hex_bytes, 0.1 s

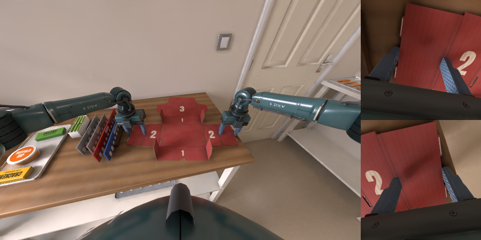R 241 454 408, -6 100 -1, 100 6 0, 68. L -220 453 410, 6 100 0, 100 -6 0, 67. Base. Head 0 42. Camera 474, 0 67 74, 100 0 0

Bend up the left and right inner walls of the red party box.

7F97D279280080080068B7F982A79980080080068F800800800800800
